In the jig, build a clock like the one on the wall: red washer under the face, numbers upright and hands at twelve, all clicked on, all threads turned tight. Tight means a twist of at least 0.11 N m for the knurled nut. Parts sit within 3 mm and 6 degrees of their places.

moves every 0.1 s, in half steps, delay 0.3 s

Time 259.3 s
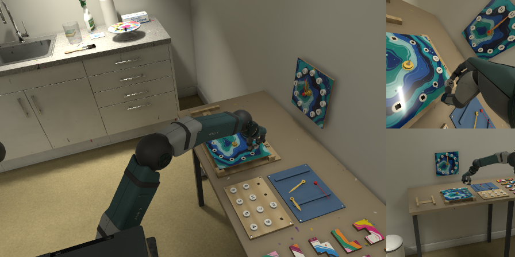C537 R546697471500600500574500567010t517529607i518563608m506544568e457623390

R488502508 B505500500
B516500500
B527500500
B529500501
B519500501
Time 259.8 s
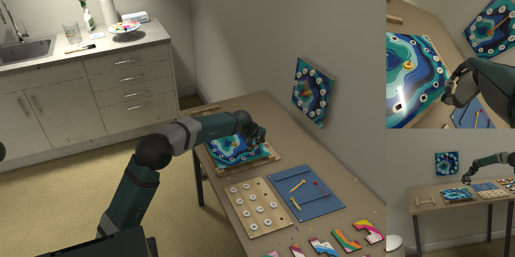C537 R546697472500600500574500567010t517529607i518563608m506544568e457623391

hold
hold
hold
hold
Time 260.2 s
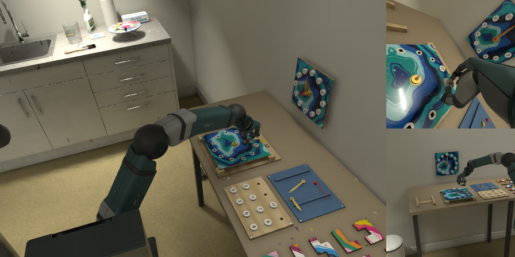C537 R542698483500600500574500567010t517529607i518563608m506544568e454623401

hold
R487504505
R491516495499504499500
R497528483
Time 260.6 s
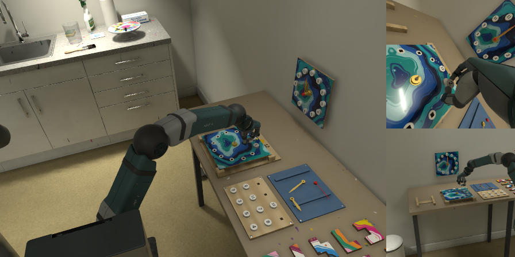C537 R542697482500600500574500567010t517529607i518563608m506544568e454623401

R501534479499506499500
R499534480500506500500
R497530489
R494526497499502499500
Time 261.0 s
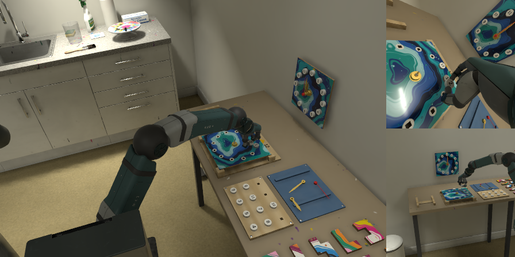C537 R543700479500600500575500566010t517529607i518563608m506544568e454623400

R492516503
hold
hold
hold
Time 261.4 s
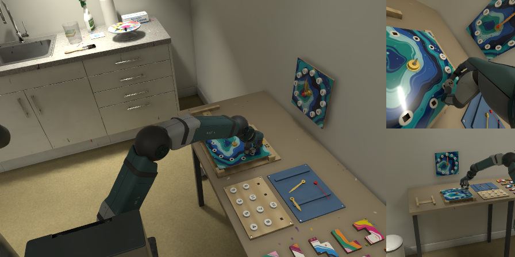C537 R545707475500600500577500564010t517529607i518563608m506544568e455623399

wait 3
R489506509
R489510509
R489512509
R490510507
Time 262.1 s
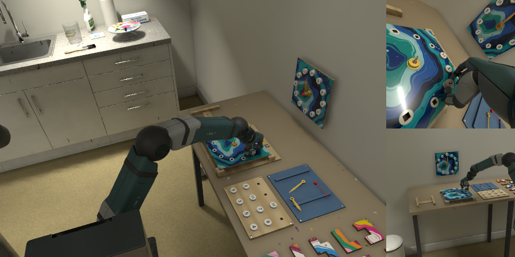C537 R545708475500600500576500564010t517529607i518563608m506544568e456623399

hold
R490504507
hold
hold
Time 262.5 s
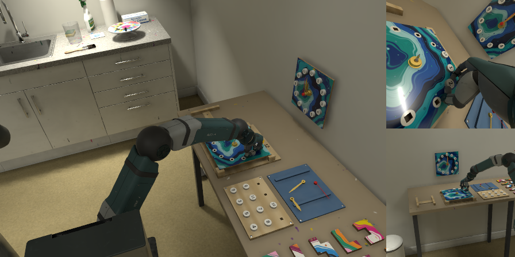C537 R545709475500600500576500564010t517529607i518563608m506544568e456624400

Rt501500500i500498499
R490502507t501500500i500499500
Rt500499500i500501500
Rt499497500i500503500
Rt499495500i500505500
hold
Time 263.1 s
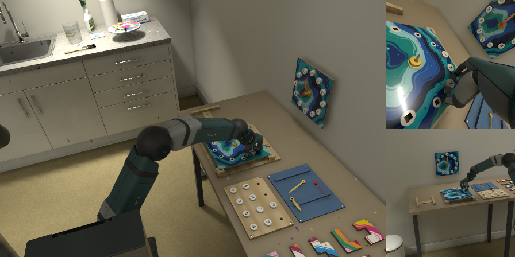C537 R545710475500600500576500564010t518528607i518563608m506544568e456624400

Rt500499500i500504500m500500501
Ri499503500
hold
R490494507
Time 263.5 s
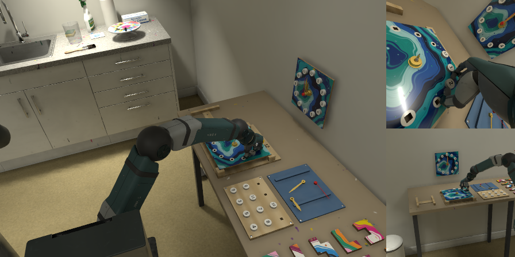C537 R545710475500600500576500564017t517524607i518568608m506544568e456624400

R490486507
R490484507i500499500m500500502
R490486507m500500503
R489490506m500500504
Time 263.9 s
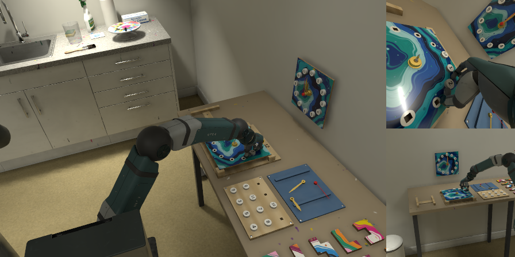C537 R545709475500600500576500564017t517525607i517570608m506544569e456624400

R489496506
Rm500500502
hold
Rt500505500i500495500m500500501
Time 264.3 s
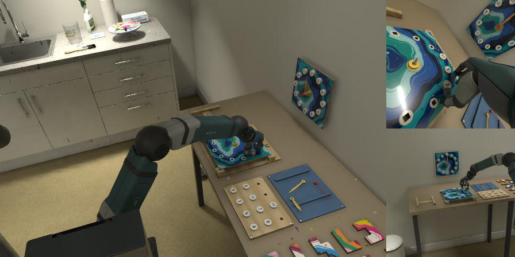C537 R545706475500600500576500564017t517525607i517569608m506544573e455623399

R488500508
Ri500495500
R488498508i501494500
Rt500502500
Ri501494500
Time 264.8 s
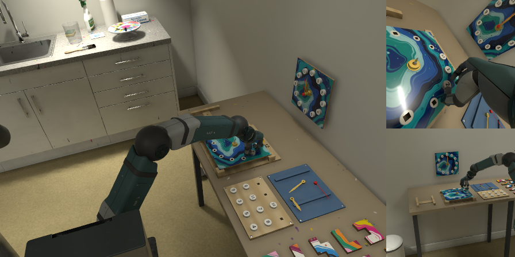C537 R544706475500600500576500564011t517528607i517565608m506544574e455623399

Rt500503500i500494500
Rt500503500i500494500
Rt500504500i500494500
Rt500504499i501494499
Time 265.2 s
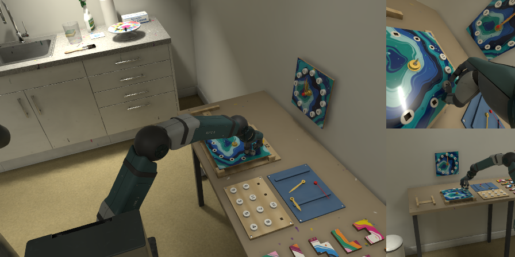C537 R544706475500600500576500565005t517531607i518559608m506544574e455623399

R490502507t500504499
R490506507
R489510506t500503500i500499500
R489514506t500503500
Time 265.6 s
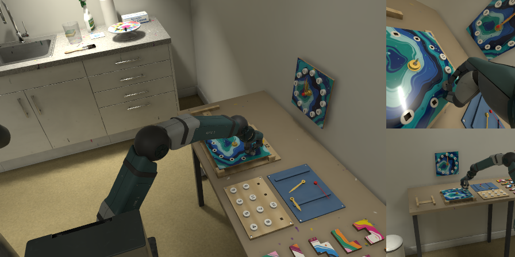C537 R544706475500600500576500565000t517535607i519552608m506544574e455623399

R490512507t500504500
R490516507t500505500
R490520507
R490524507t501503498i501497498
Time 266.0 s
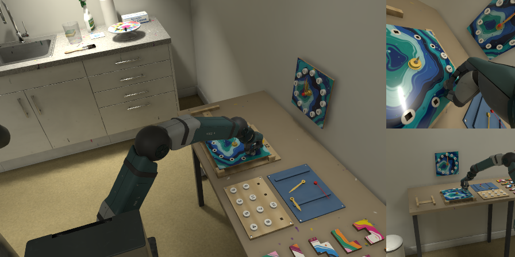C537 R544708475500600500576500564000t517538606i519551607m506544574e455623399

R490530507t502510494i502490494m500500497
R490534507t503517489i503484489
R489536506t503519488i503483488m500500497
Rm500500497
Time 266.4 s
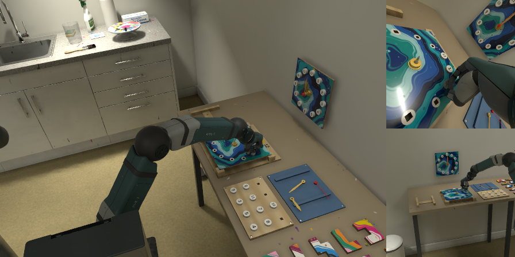C537 R544708475501600501577499564000t517540605i520550606m506544574e456623400

Rm500500497
Rm500500497
Rm500500497
R489532506t503518489i503484489
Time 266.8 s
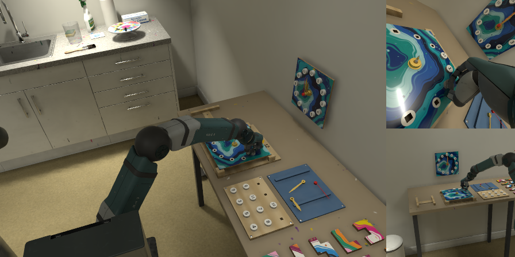C537 R544708475501600501577498564000t517540604i520550605m506544570e456623400

R489514506496500502500t502511494i501491494m500499500
R489494506t501497501i499508500m500499503
R489470506t499486502i497519502m500500506
R490450505t499484502i497520502m500501506
R485450508499500499500
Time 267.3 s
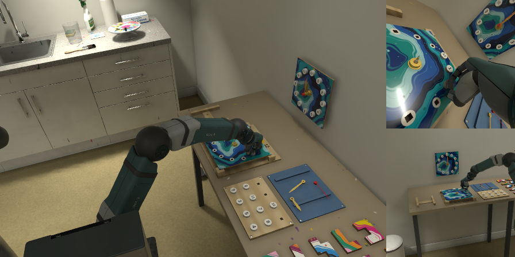C537 R544708475501600501577499564000t517540604i520550606m506544567e456623400

R476464514499498499500t500493500m500500502
R460478520499496499500
R441492525499492499500
R418498535499488499500
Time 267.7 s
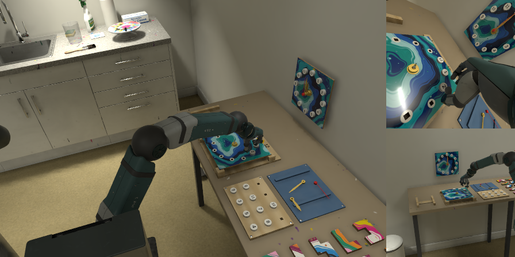C537 R544700476500600500576500565015t517526606i517569607m506544573e453621398

R400500543499486499500
R388500546499484499500
R384500548499484499500
R386500549499482499500
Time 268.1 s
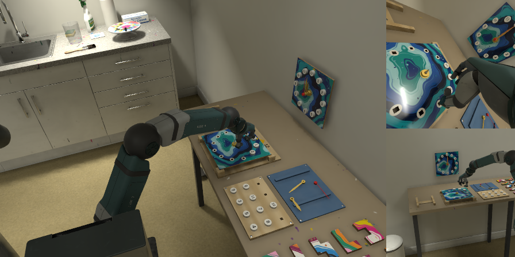C537 R534697479500600500572500569018t517524606i517571607m506543574e448618397

R390500548499484499500
R405500540499488499500
R426500532499490499500
R450500524
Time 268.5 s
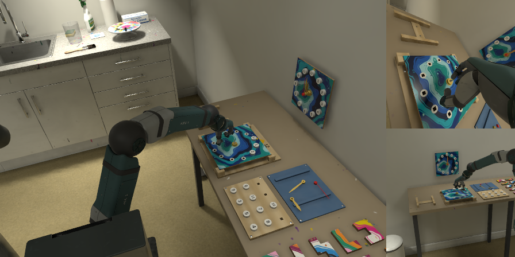C537 R514697487501600500562500579018t517524606i517571607m506543574e440615395

hold
hold
hold
B497500500
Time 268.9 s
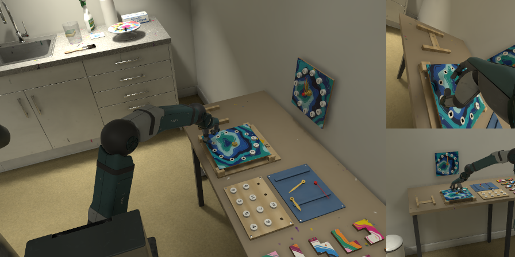C537 R502697491501600500555500583018t517524606i517571607m506543574e436613395

B489500500
B478500500
R482500508 B466500500
B456500499
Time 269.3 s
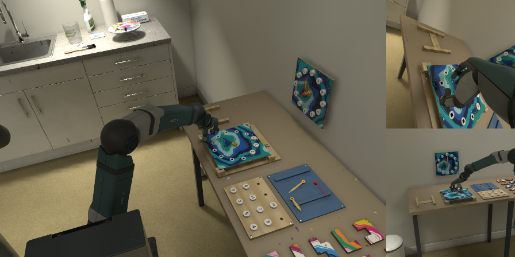C537 R501697491500600500555500583018t517524606i517571607m506543574e436613395

B448500499
B441500499
B436500499
B434500499
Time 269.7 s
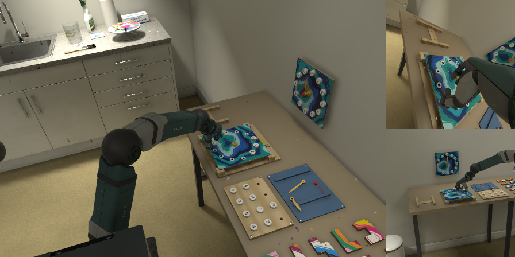C537 R505697479500600500555500583018t517524606i517571607m506543574e440613382

B434500500
R479502511499502499500 B436500500
B441500500
B447500499
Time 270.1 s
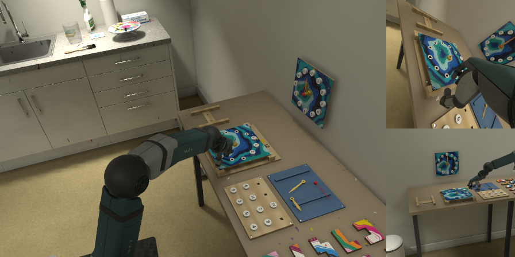C537 R514697452500600500555500583018t517524606i517571607m506543574e448613357

B455500499
B465500500
B476500500
B488500500
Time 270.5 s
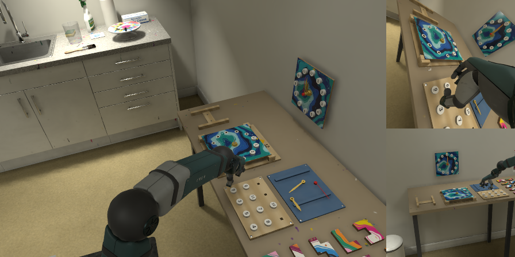C537 R521697428500600500556500583018t517524606i517571607m506543574e456613332

hold
hold
hold
hold
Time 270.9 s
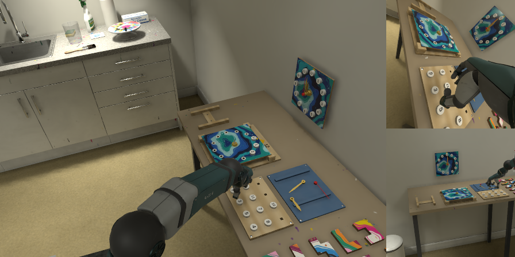C537 R525697417500600500556500583018t517524606i517571607m506543574e459613321

R479502511
hold
R479500511
hold
